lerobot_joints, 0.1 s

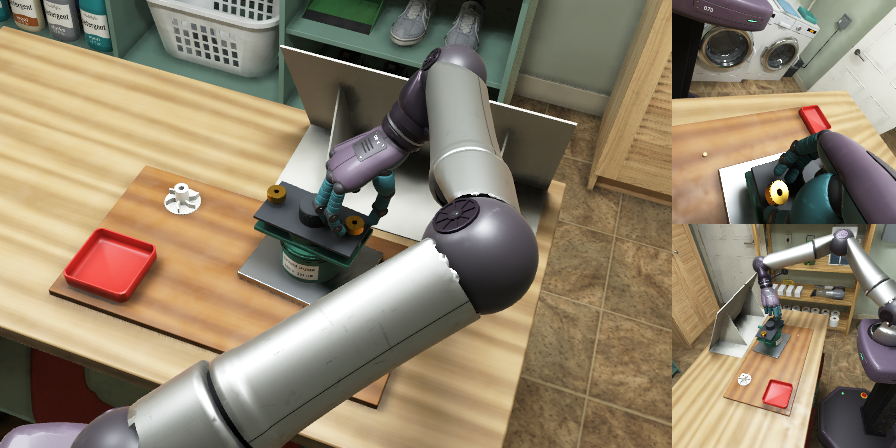R joints 54 64 66 70 -23 92 -113, 525 -120 1029, 0 -1 -100, -46 89 -1, 32, tips 15 23 125, 24 70 125, 6 70 125, -10 40 64, -21 39 59. Torso joints 742. Base. Camera -229 -196 1836, 67 9 -73, 20 -98 6
{"j1.pos": 53.8, "j2.pos": 64.2, "j3.pos": 65.6, "j4.pos": 70.2, "j5.pos": -23.2, "j6.pos": 91.9, "j7.pos": -112.8, "grip.pos": 33, "thumb_x.pos": 15.4, "thumb_y.pos": 23.0, "thumb_z.pos": 124.6, "index_x.pos": 24.0, "index_y.pos": 69.8, "index_z.pos": 125.3, "middle_x.pos": 6.4, "middle_y.pos": 70.2, "middle_z.pos": 124.9, "ring_x.pos": -10.0, "ring_y.pos": 40.1, "ring_z.pos": 63.6, "little_x.pos": -21.5, "little_y.pos": 38.9, "little_z.pos": 58.7, "t1.pos": 742.3, "forward.pos": 0.0, "left.pos": 0.0, "turn_left.pos": 0.0}

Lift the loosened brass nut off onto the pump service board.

{"j1.pos": 65.5, "j2.pos": 56.4, "j3.pos": 64.1, "j4.pos": 85.6, "j5.pos": -13.2, "j6.pos": 63.5, "j7.pos": -86.5, "grip.pos": 33, "thumb_x.pos": 15.4, "thumb_y.pos": 22.6, "thumb_z.pos": 124.6, "index_x.pos": 24.0, "index_y.pos": 69.9, "index_z.pos": 125.3, "middle_x.pos": 6.3, "middle_y.pos": 70.3, "middle_z.pos": 125.0, "ring_x.pos": -10.0, "ring_y.pos": 40.1, "ring_z.pos": 65.6, "little_x.pos": -20.9, "little_y.pos": 38.8, "little_z.pos": 59.3, "t1.pos": 742.3, "forward.pos": -0.1, "left.pos": 0.0, "turn_left.pos": 0.0}
